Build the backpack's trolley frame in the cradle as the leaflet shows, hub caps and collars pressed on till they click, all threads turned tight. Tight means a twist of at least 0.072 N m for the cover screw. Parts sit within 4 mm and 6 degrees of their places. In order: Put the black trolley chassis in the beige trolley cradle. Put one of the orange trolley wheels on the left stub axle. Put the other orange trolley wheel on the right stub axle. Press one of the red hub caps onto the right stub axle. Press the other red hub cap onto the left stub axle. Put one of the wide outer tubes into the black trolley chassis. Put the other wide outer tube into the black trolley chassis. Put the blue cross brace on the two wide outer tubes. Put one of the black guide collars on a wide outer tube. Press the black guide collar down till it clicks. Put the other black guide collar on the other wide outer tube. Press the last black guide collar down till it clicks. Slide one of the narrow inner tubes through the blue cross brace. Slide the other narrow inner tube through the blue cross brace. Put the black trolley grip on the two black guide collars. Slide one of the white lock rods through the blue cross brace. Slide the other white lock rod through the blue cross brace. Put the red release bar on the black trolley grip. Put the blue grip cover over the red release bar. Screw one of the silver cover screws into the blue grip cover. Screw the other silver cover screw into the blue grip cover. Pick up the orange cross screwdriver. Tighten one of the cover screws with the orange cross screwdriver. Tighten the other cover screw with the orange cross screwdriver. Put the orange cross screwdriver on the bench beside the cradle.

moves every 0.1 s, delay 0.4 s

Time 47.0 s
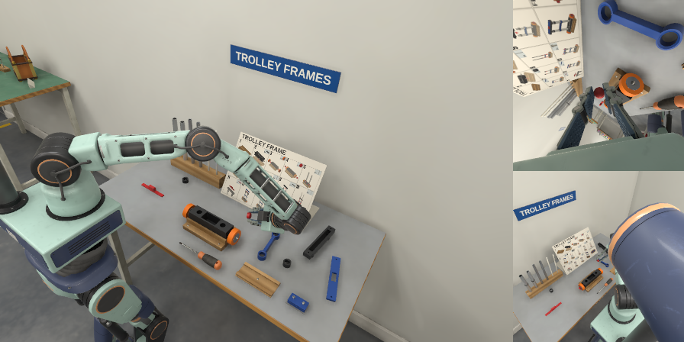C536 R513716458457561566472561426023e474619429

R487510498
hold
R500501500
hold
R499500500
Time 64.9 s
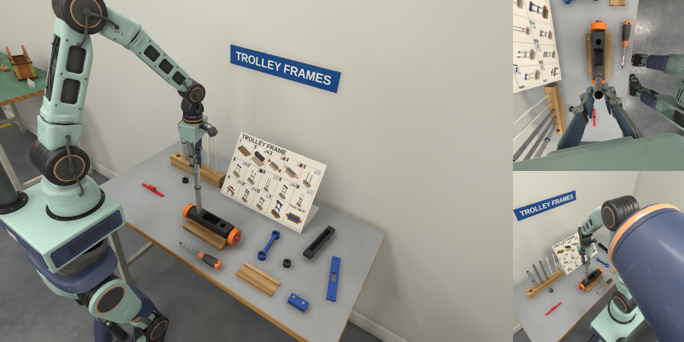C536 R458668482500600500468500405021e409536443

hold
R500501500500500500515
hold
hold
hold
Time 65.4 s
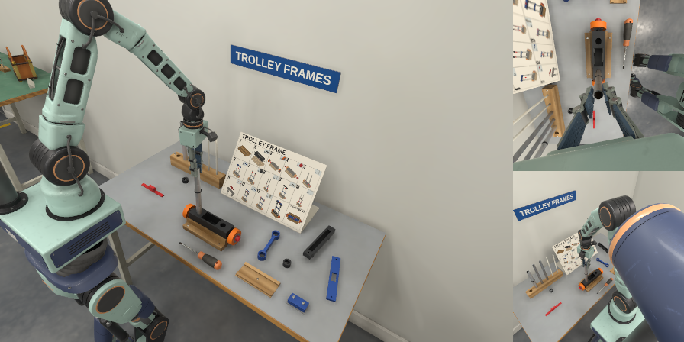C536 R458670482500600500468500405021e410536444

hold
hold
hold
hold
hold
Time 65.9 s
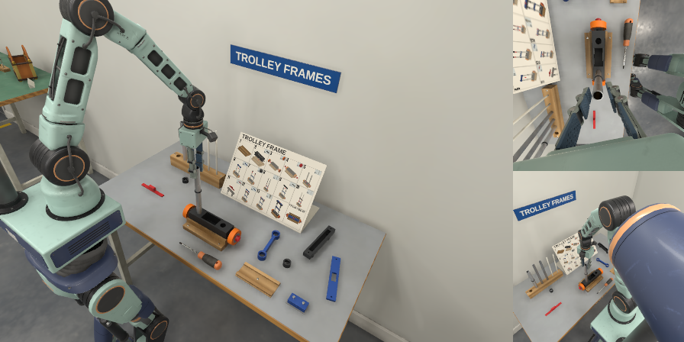C536 R458670482500600500468500405036e410537444

hold
hold
hold
R500483500
R498466504500500500509
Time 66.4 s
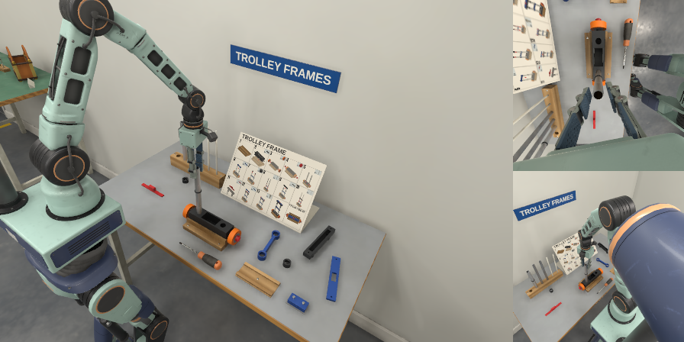C536 R458670482500600500468500405036e410537444

R490464520500499500500
R482471540500497500500
R477481554500496500500
R475487558500495500500e501505518
R476492559500495501500
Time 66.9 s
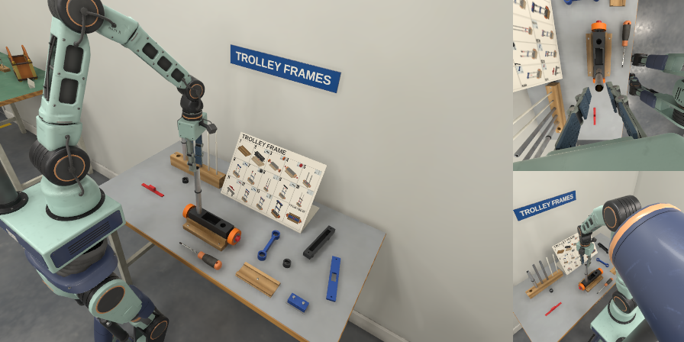C536 R456659486500600500469500405045e405534440

R478494561500495501500
R480496562500495500500
R482497562501495500500
R485499562501495500500
R486502564501495500500
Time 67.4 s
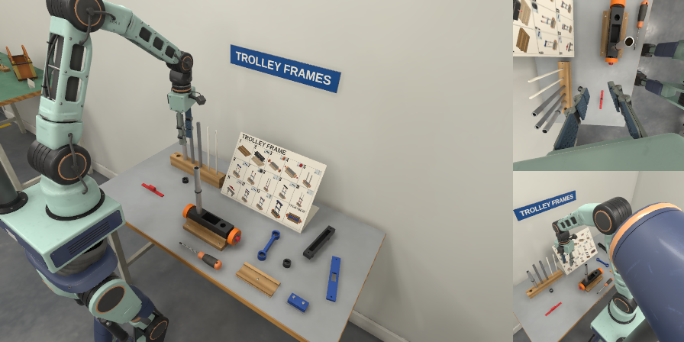C536 R442652517500600499478499403045e404537451

R487507563501495500500
R489512562501495500500
R491518561501495500500
R492524558501496500500
R494526545502497500500
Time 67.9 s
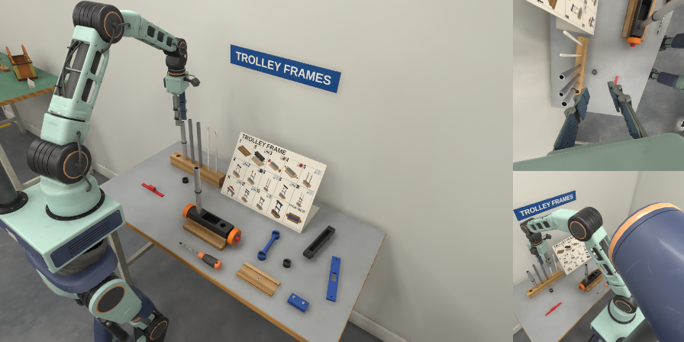C536 R431652551500600499487499401045e405551473

R496524528502498500500
R499513513
hold
R501499501
hold
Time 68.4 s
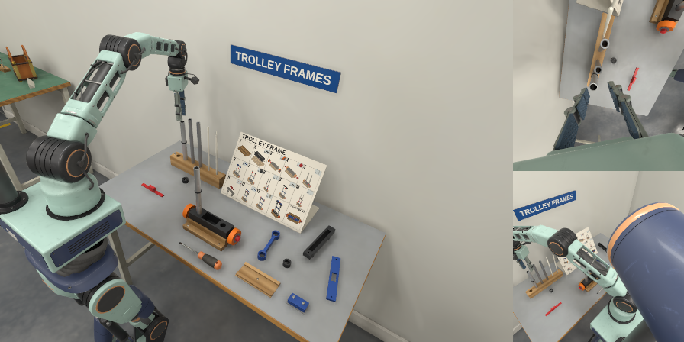C536 R426665577499600499494499400045e406576493

R501501500
R501508500
R501514500500499499500
R501518500
R500518500
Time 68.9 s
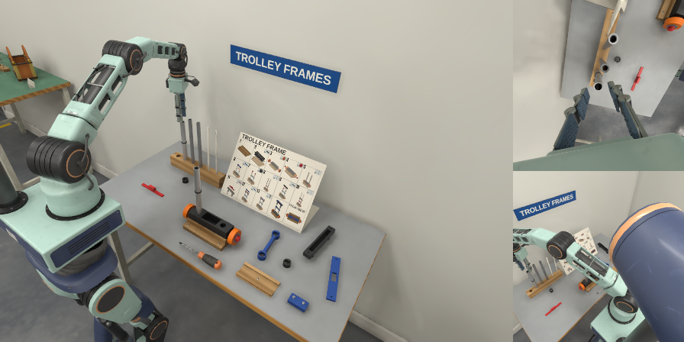C536 R426665578499600500494500400045e406577494

R500515500
R500511500
R500506500
R500503500
hold
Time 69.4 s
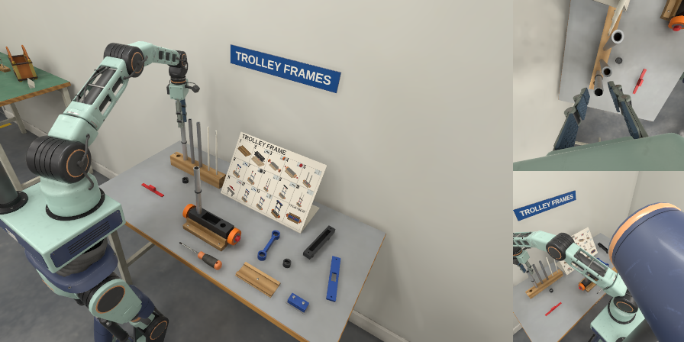C536 R426674578500600500494500400045e406580495

R500500500500500500465
hold
hold
hold
hold
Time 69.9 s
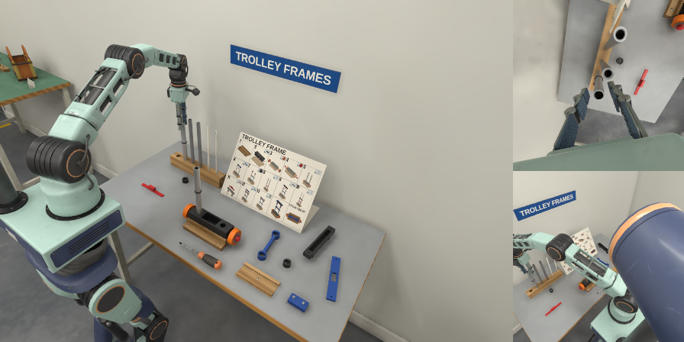C536 R426676578500600500494500400043e406581496

hold
hold
hold
R500485500
R500468500
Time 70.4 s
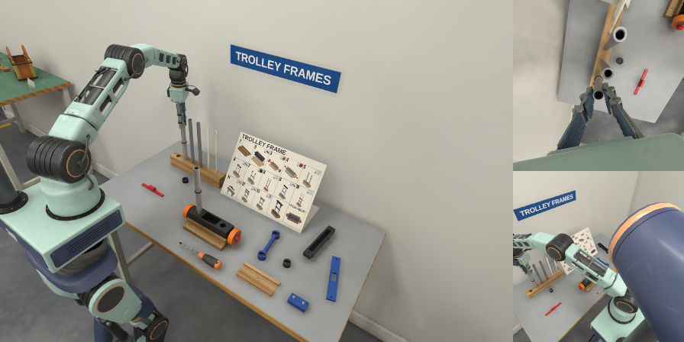C536 R426676578500600500494500400021e406580496

R500457500
R498456497
R492465484500497500500
R485475468500494500500
R482487454500490500500
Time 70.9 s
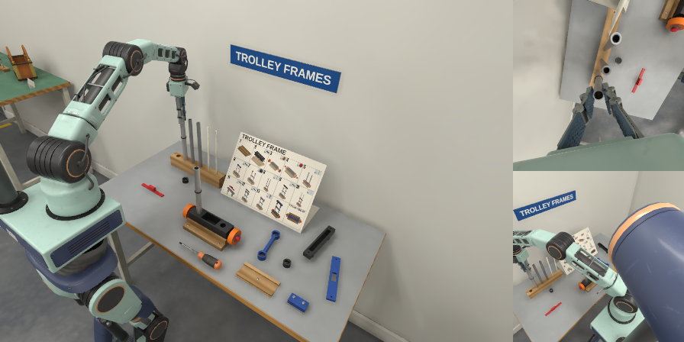C536 R426662577500600500494500400021e406576494

R483496445499488501500
R491501441499488501500
R501501439498488500500
R507500438498487500500
R510500438498487501500
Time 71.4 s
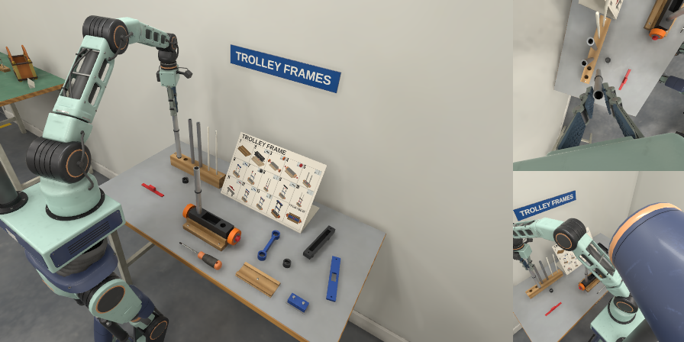C536 R420653559500600501508501400021e402553477

R513499439499487501500
R516499440499487500500
R516499441498488500500
R517499442498488500500
R519499442499487500500
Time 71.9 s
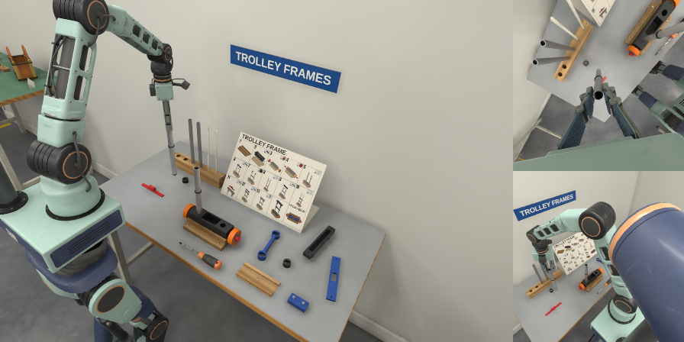C536 R425653526500600501532501405021e401537453

R522499443499487500500
R525499444499487500500
R527499446499487500500
R532500448499488500500
R538500452499487500500
